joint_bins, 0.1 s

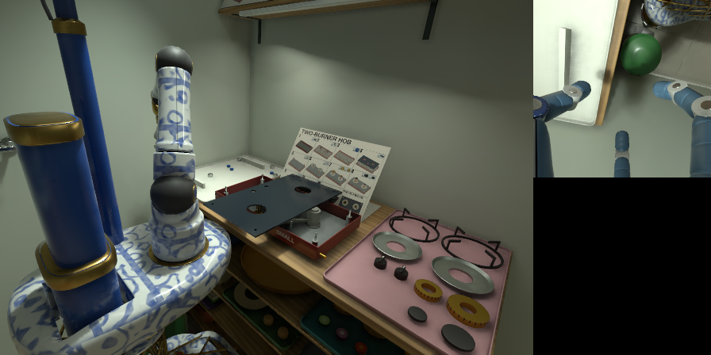R joints -48 22 23 96 -10 63 -90, 255 417 152, 2 0 -100, -96 28 -2, 77, tips 0 -47 147, 40 23 147, -40 23 147. Torso joints 477. Base. Camera -229 -592 527, 67 63 -38, 70 -72 4

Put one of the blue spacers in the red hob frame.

129 134 122 124 128 126 142 158 128 128 128 128 128 128 128 128 128 128 128 128 128
